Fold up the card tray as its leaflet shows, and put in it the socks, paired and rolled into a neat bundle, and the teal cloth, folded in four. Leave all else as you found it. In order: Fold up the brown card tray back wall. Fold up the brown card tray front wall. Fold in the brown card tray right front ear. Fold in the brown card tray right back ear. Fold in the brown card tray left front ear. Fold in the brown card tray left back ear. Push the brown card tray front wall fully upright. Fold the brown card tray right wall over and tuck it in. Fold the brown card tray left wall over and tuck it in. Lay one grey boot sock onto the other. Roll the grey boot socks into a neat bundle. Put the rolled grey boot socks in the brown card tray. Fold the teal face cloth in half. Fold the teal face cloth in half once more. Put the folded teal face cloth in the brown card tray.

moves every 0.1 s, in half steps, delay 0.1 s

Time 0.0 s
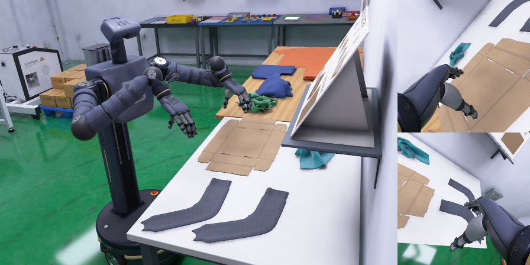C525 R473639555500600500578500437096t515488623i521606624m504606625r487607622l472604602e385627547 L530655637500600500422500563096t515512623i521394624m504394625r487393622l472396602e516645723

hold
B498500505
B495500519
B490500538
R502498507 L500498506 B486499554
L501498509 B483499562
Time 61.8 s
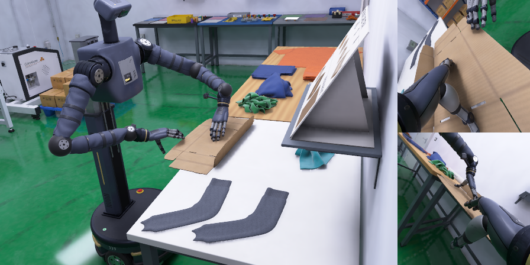C525 R452697641552584516580445525096t516495625i522609623m504615624r487615619l471607600e347657576 L511696660506600502541496591096t516537605i514363597m501351602r483361604l461377585e487638750

Rt504535500i502507497m500516493r498515491l497504497
Rt503531498m500514493r498514490
Rt503528494i501506496m500511494r499512491
Ri500506496m500508496r499507494l499505496
Rt501510497i500508495m500506497
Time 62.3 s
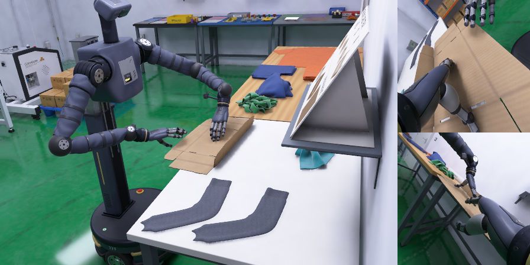C525 R452697641552584516580445525071t522542623i524617619m504638614r484638605l467610598e347657576 L511696660506600502541496591096t516537605i514363597m501351602r483361604l461377585e487638750

Rt500504499i501512492m500505497l498504496
Rt500502499i501511492m500505496l498504496
Rt501502499i501510492l498504496
Ri501509492 Lr507513510
Rl499505496
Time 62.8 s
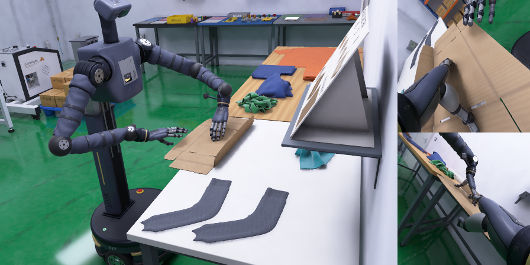C525 R452697641552584516580445525076t523550620i525635606m504646608r483640603l465615594e347657576 L511696660506600502541496591096t516537605i514363597m501351602r483361604l461377585e487638750

R503502499500502500500t500501499l499505496
R504502500l499504496
R505502498501502498500l499502497
R505502498t499500500l499503497
R505504498501502496500t496499501
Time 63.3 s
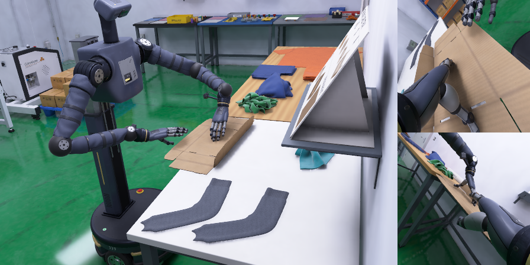C525 R452697641553583516580444524077t523550619i526638603m504646608r483640603l464619590e346658578 L511696660506600502541496591096t516537605i514363597m501351602r484361604l461377585e487638750

R507504498501502496500t494498501 Lr506513510
R505506498501502496500t495498501
R508504496t498498501
R505504498501502498500t500499501
R504502500501502498500
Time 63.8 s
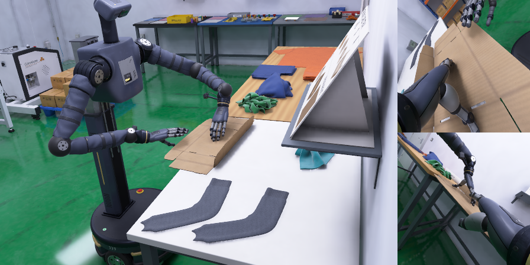C525 R454698641556581516578442523080t517548621i526638603m504646608r483640603l463622587e344659580 L511696660506600502541496591096t516537605i514363597m501351602r483361604l461377585e487638750

Rt499499501
hold
R503502497
hold
R503502499t501500500
R505504504
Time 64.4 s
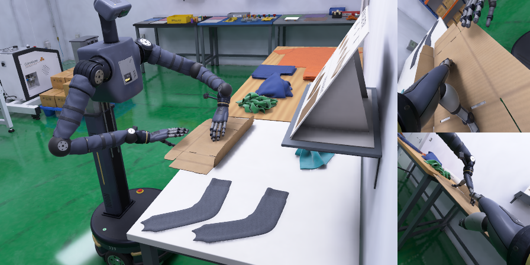C525 R454698641557581515578441522081t516547622i526638603m504646608r483640603l463622587e344660582 L511696660506600502541496591096t516537605i514363597m501351602r484361604l461377585e487638750

R514508514
R525510520
R535512521
R540510513
R541506498
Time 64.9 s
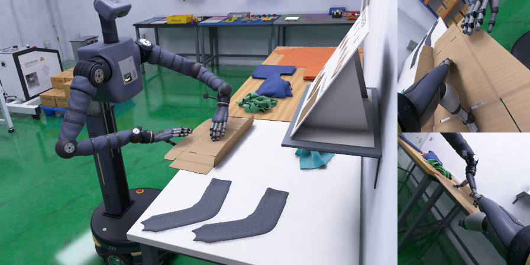C525 R460701645557581515578441522081t517547622i526638603m504646608r483640603l463622587e351665585 L511696660506600502541496591096t516537605i514363597m501351602r483361604l461377585e487638750

R539502487
R535500485
R526502488e523500489
R513502494e511500493
Re503500499
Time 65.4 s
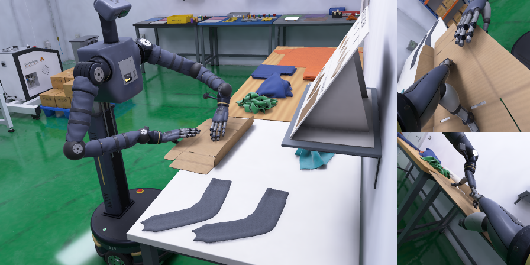C525 R468701643557581515578441522081t517547622i526638603m504646608r483640603l463622587e357666583 L511696660506600501541496591096t516537605i514363597m501351602r483361604l461377585e487638750

hold
hold
R503496499
R503492499 Lr505513510
R503486499
R501482498
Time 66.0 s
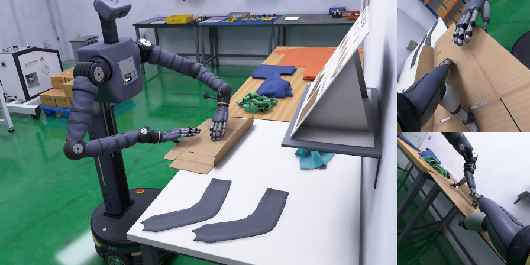C525 R468700643557581515578441522081t517547622i526638603m504646608r483640603l463622587e358666582 L511696660506600502541496591096t516537605i514363597m501351602r483361604l461377585e487638750

R501480498
R503480499t498489503 Lr506513510
R503478499t498487503
R501478498t498487503
R503478499t497487502
